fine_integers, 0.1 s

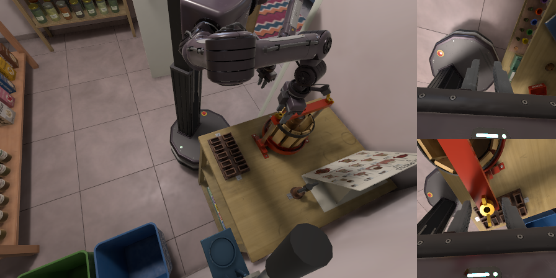R 422 -178 1032, 0 0 -100, 50 -87 0, 48. L 279 213 773, 0 0 -100, 86 -50 0, 22. Base. Camera 343 -718 1618, -17 45 -87, 88 47 6
42231,-17817,103159,30341,8085,11,4840,27940,21298,77315,27227,15622,-32,2191,0,0,0

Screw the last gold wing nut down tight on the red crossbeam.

44304,-17856,103172,29853,9739,9,4840,27947,21292,77310,27228,15620,-26,2191,15,2,-1
